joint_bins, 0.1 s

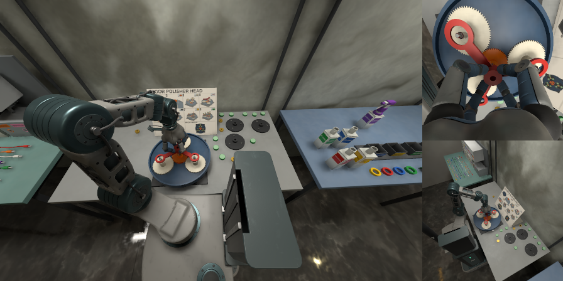R joints 24 86 0 127 0 53 29, 115 -335 142, 0 1 -100, -75 -66 0, 32, tips 0 -25 156, 26 0 157, 0 26 157, -25 0 157. Torso joints 575. Base. Head -90 52. Camera -60 88 741, 0 -62 -79, -100 0 0

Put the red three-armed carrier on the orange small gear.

128 128 133 130 128 121 128 27 128 128 128 128 128 128 128 128 128 128 128 128 128 128 128 128 128 128
